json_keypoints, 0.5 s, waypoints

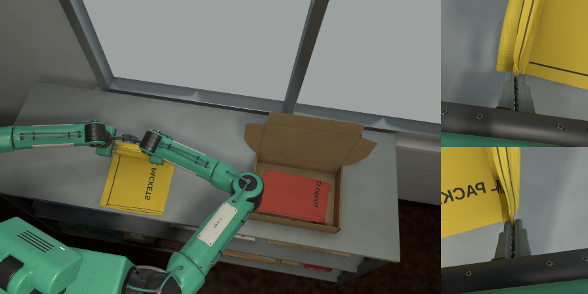R 619 -86 110, 27 1 -96, 96 0 27, 3. L 620 116 109, 27 0 -96, -96 0 -27, 3. Base. Camera 9 -415 1457, 45 7 -89, 16 -99 0
{"right": {"points": [586.3, -86.2, 225.1, 608.3, -85.5, 106.6, 630.1, -85.5, 112.8]}, "left": {"points": [588.0, 116.3, 224.7, 609.4, 116.1, 106.1, 631.5, 116.2, 112.3]}, "base": [0.0, 0.0, 0.000]}

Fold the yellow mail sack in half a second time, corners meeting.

{"right": {"points": [479.4, -88.9, 212.8, 520.8, -87.7, 99.7, 538.9, -87.5, 108.1]}, "left": {"points": [474.8, 114.0, 212.6, 513.5, 113.8, 98.3, 536.8, 114.0, 109.0]}}
